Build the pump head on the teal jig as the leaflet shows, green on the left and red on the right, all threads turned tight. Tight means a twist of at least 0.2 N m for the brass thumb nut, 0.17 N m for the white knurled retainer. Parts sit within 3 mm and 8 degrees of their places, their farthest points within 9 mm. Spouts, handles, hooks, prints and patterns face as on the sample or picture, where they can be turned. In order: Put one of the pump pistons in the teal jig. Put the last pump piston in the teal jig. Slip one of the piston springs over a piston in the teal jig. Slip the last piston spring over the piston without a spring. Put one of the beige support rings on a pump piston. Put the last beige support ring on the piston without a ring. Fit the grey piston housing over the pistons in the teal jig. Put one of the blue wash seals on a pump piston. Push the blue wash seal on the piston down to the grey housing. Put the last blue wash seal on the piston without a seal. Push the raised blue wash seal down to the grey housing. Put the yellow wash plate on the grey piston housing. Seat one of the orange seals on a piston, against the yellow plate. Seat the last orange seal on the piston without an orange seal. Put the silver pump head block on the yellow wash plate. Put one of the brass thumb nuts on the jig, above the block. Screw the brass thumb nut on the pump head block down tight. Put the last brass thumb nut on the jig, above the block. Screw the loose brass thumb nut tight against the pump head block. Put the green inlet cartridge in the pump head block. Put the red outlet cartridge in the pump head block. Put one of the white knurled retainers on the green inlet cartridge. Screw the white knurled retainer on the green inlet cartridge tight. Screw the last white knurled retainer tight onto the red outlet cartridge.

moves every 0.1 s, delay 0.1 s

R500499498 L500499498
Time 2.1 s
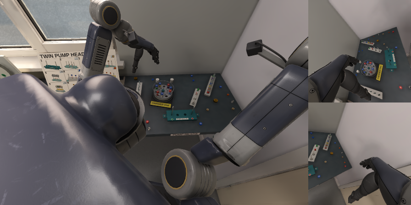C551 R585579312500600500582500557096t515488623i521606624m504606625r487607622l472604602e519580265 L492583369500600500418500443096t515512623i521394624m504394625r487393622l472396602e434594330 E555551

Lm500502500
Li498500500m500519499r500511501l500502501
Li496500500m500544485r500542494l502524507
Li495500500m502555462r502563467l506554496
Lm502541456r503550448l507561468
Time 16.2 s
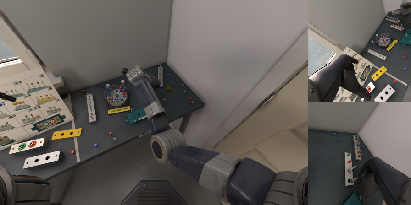C552 R495640381500600500555500584000t517537606i519552608m506544568r490540561l479540555e513605288 L384582304500600500500500400072t515512623i515394624m506456575r490460566l479461560e382593234 E500552

R501498499m500501499r500501499l500500499
hold
hold
B499499503
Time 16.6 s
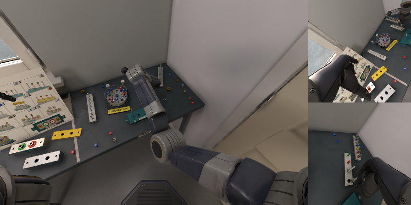C552 R495639381500600500555500584000t517537606i519552608m506544567r490541559l478540554e513605288 L384582304500600500500500400072t515512623i515394624m506456575r490460566l479461560e382593234 E500552

B495495514
B491489529
B486483544
B483478555
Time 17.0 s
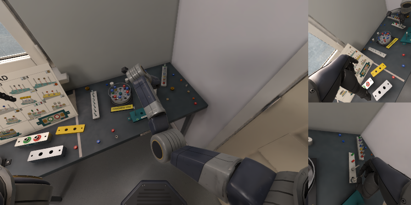C552 R496640381500600500554500584000t517537606i519552608m506545567r490541559l478540554e513605287 L384583303500600500500500400072t515512623i515394624m506456575r490460566l479461560e383593233 E500552

B480475564
B479473569
B478472572
L501500500 B479473570
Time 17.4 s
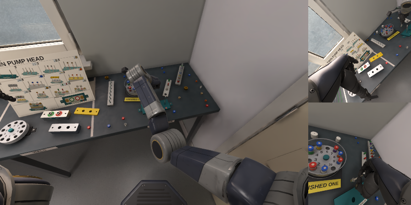C552 R496639381500600500555500584000t517537606i519552608m506545567r490541559l478540554e513605288 L384582304500600500500500400072t515512623i515394624m506456575r490460566l479461560e382593234 E500552

B481475565
B483478557
B486482546
B490488532
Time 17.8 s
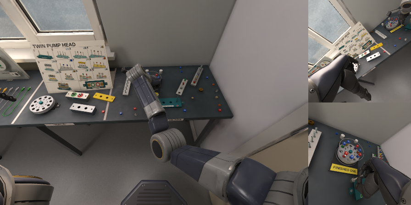C552 R495639382500600500555500584000t517537606i519552608m506545567r490541559l478540554e513605289 L384582304500600500500500400072t515512623i515394624m506456575r490460566l479461560e381593237 E500552

B494494517
hold
hold
hold
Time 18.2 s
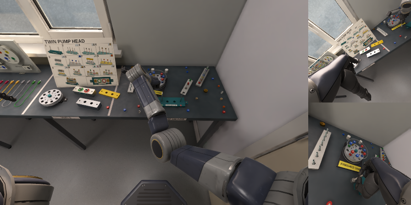C552 R495640381500600500555500584000t517537606i519552608m506544567r490541559l478540554e513605288 L384583304500600500500500400072t515512623i515394624m506456575r490460566l479461560e382593234 E500552

hold
hold
hold
hold
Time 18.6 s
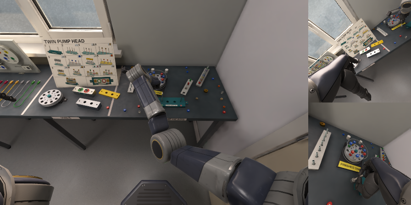C552 R495639381500600500555500584000t517537606i519552608m506545567r490541559l478540554e512605288 L384582304500600500500500400072t515512623i515394624m506456575r490460566l479461560e382593234 E500552

hold
hold
hold
R502490498
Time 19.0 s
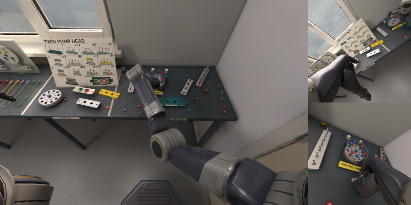C552 R496639381500600500555500584000t517537606i519552608m506545567r490541559l478540554e513605288 L384582304500600500500500400072t515512623i515394624m506456575r490460566l479461560e382593234 E500552

R503480498
R509471497
R517467495500499500500t501503499
R529468492500498500500
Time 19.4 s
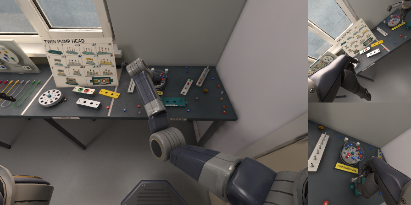C552 R499628380500600500554500584000t518537606i519552608m506544567r490541559l478540554e512604288 L384582304500600500500500400072t515512623i515394624m506456575r490460566l479461560e382593234 E500552

R539474490500497500500
R543487489500497500500
R541502490499497500500
R528523493
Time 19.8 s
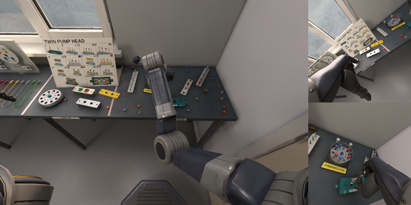C552 R516623376500600500550500587000t518537606i519552608m506545567r490541559l478540554e517610286 L384582304500600500500500400072t515512623i515394624m506456575r490460566l479461560e382593234 E500552

R514539496500499500500
R505543498
R502537499
R501526499
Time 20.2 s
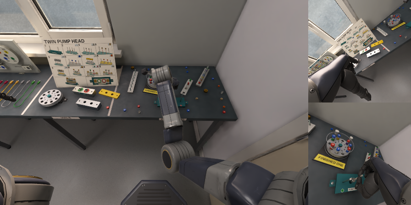C552 R519639375500600500549500587000t518537606i519552608m506545567r490541559l478540554e522617281 L384582304500600500500500400072t515512623i515394624m506456575r490460566l479461560e382593234 E500552

R501517499
R501508499
hold
hold
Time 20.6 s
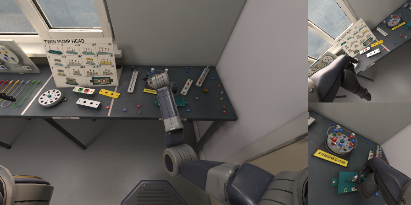C552 R519644375500600500549500587000t518537606i519552608m506545567r490541559l478540554e523619280 L384582304500600500500500400072t515512623i515394624m506456575r490460566l479461560e382593234 E500552

hold
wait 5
R503500498502500499500
R505501498503500498500
R506502497504500497500
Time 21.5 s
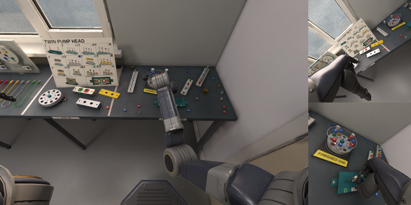C552 R520644375501600502549498587000t518537606i519552608m506545567r490541559l478540554e524620278 L384582304500600500500500400072t515512623i515394624m506456575r490460566l479461560e382593234 E500552

R506501498504500497500
R505502498504500498500
R505503498504500498500
R504505498
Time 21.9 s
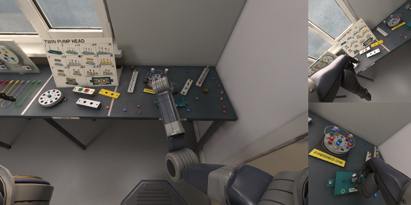C552 R522645375505600507549491587000t518537606i519552608m506545567r490541559l478540554e526622275 L384582304500600500500500400072t515512623i515394624m506456575r490460566l479461560e382593234 E500552

R502506499e499501496
R501507499
R501506499
hold
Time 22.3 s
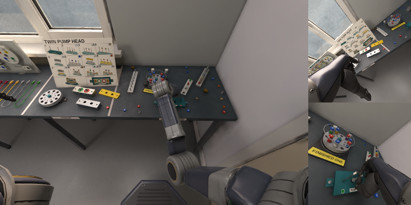C552 R523648375506599509549490587000t518537606i519552608m506545567r490541559l478540554e526623274 L384582304500600500500500400072t515512623i515394624m506456575r490460566l479461560e382593234 E500552

R501501499
hold
hold
Rt501502500i500498499
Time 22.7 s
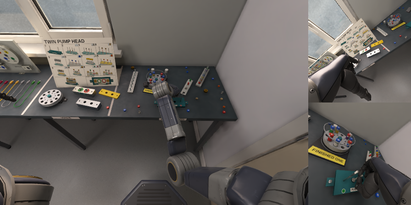C552 R523649375506599509549490587000t518537606i519552608m506545567r490541559l478540554e526623274 L384582304500600500500500400072t515512623i515394624m506456575r490460566l479461560e382593234 E500552

Rt500501500i500499500
Rt500499500i500501500
Rt500498500i500502500
Rt500496500i500503499
Rt500495500i500504499
Rt500495501i499508500m500499503r500500502l500500502
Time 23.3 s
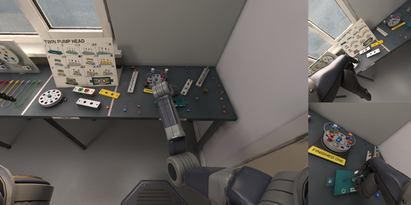C552 R523649375506599509549490587001t518534606i519555608m506545567r490541559l478540554e526623274 L384582304500600500500500400072t515512623i515394624m506456575r490460566l479461560e382593234 E500552

Rt500499500m500499505r500499505l500500503
Rm500500505l500500503
Rt500501500m500500504r500499503
R501498499m500500503r500500502l500500502
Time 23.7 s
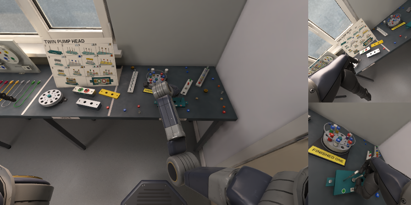C552 R523649375506599509549490587006t518532606i518563608m506544572r490540564l478540557e526623274 L384582304500600500500500400072t515512623i515394624m506456575r490460566l479461560e382593234 E500552

R501491499
R501481499
R501472499l501499502
R502468501t500499500i500501500
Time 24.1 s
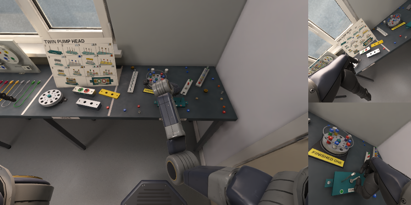C552 R523642375505599509549490587006t518532607i518563608m506544574r490540566l478540559e525622276 L384582304500600500500500400072t515512623i515394624m506456575r490460566l479461560e382593234 E500552

R509471507500498500500
R517477513499495500500
R525489520498492501500
R530499525498490501500
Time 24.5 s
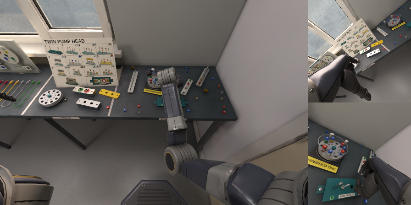C552 R529633381505600507543491590008t518531607i518564608m506544574r490540566l479539560e525618283 L384582304500600500500500400072t515512623i515394624m506456575r490460566l479461560e382593234 E500552

R534504529498489501500
R537505532498489502500
R538505532497488502500
R537505531497488501500
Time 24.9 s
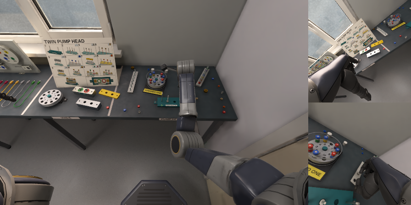C552 R544635394502600503527497596008t518531607i518564608m506544574r490540566l479539560e532612294 L384582304500600500500500400072t515512623i515394624m506456575r490460566l479461560e382593234 E500552

R533506528498489501500
R527508522499492501500
R516510513500495501500
R507511505
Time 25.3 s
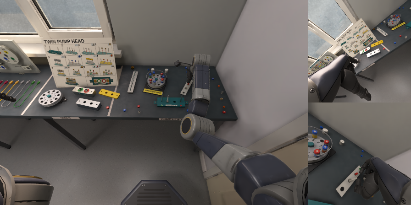C552 R555638403500600500516500599008t518531607i518564608m506544574r490540566l479539560e539605302 L384582304500600500500500400072t515512623i515394624m506456575r490460566l479461560e382593233 E500552

R502507500
hold
hold
hold
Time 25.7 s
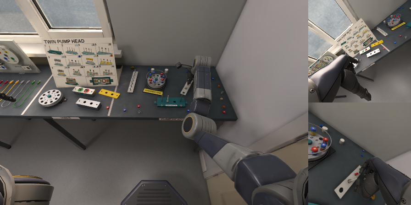C552 R556641404500600501514499599008t518531607i518564608m506544574r490540566l479539560e541605303 L384582304500600500500500400072t515512623i515394624m506456575r490460566l479461560e382593233 E500552

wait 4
R501505499500499500500
R501511498499499500500
R501514498499499500500
R501514498
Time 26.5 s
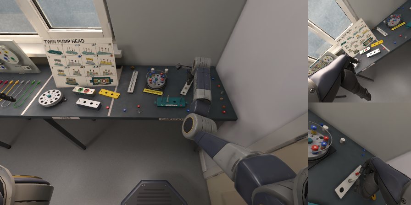C552 R556644404500600500513500599008t518531607i518564608m506544574r490540566l479539560e541606302 L384582304500600500500500400072t515512623i515394624m506456575r490460566l479461560e382593233 E500552

R502513499
R501510499
R501505499
hold
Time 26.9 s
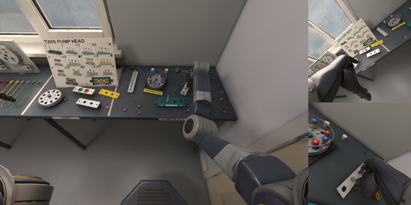C552 R556649404500600500513500599008t518531607i518564608m506544574r490540566l479539560e542606302 L384582304500600500500500400072t515512623i515394624m506456575r490460566l479461560e382593233 E500552

hold
Rt500504500i500495500
Rt500505500
Ri501495500
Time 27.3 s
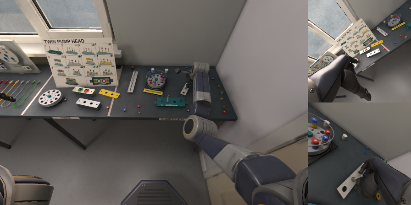C552 R556649404500600500513500599003t518534607i518560608m506544574r490540566l479539560e542607302 L384582304500600500500500400072t515512623i515394624m506456575r490460566l479461560e382593233 E500552

Ri501494500
hold
Rt500501500i500494500
Rt500502500i500496499
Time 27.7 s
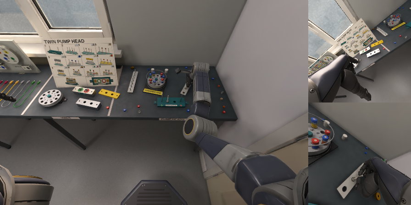C552 R556649404500600500513500599000t518536607i519554609m506544574r490540566l479539560e542607302 L384582304500600500500500400072t515512623i515394624m506456575r490460566l479461560e382593233 E500552

Rt500500499i500499500
Rt500500498i500498498m500500499l500500499
Rt500501498m500500497r500500497l500500497
R501498499t500503499i501496498
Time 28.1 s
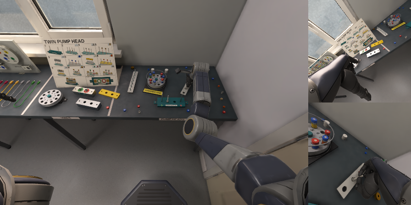C552 R556649404500600500513500599000t518536606i519553608m507544573r490540565l479539559e542607302 L384582304500600500500500400072t515512623i515394624m506456575r490460566l479461560e382593233 E500552

R501490499m500500497r500500497l500500497
R500481498m500500497r500500497e495495503
R497475495500496500500m500500497l500501498e493496502
R494475491500492500500m500500497r499501498
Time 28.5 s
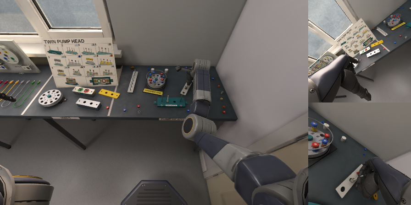C552 R555642403500600500511500599000t517536606i519552608m507544569r491540561l479540555e540605302 L384582304500600500500500400072t515512623i515394624m506456575r490460566l479461560e382593233 E500552

R491482487500489500500l500501498
R489491484500487500500t501503499r500501499
R488496481500484500500
R486496480500483500500
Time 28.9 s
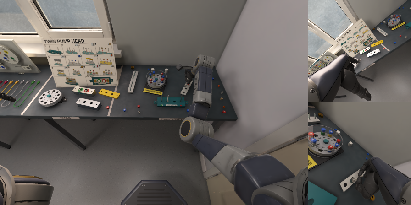C552 R550637397501600500491500600000t518536606i519552608m507544567r490541560l478540554e538609299 L384582304500600500500500400072t515512623i515394624m506456575r490460566l479461560e382593234 E500552

R486496480499482500500
R486496480499482501500
R486496480500482501500
R485497480500483500500
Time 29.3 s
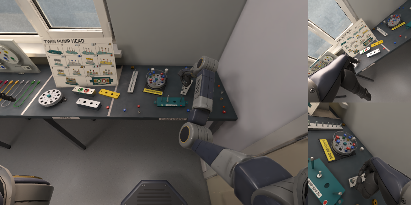C552 R544635388500600500465500594000t518536606i519552608m507544567r490542560l478540554e538612296 L384582304500600500500500400072t515512623i515394624m506456575r490460566l479461560e382593234 E500552

R485496480500483500500
R486496480499482501500
R487497480499482501500
R487501481500484500500
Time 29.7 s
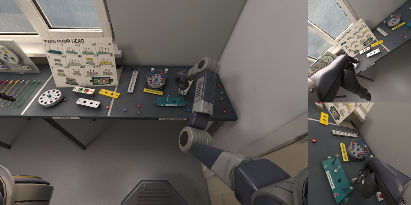C552 R537634380500600500441500581000t518536606i519552608m507544567r490542560l478540554e538614294 L384582304500600500500500400072t515512623i515394624m506456575r490460566l479461560e382593234 E500552

R489513484500487500500
R493523489499490500500
R497523494
R500516497500499501500
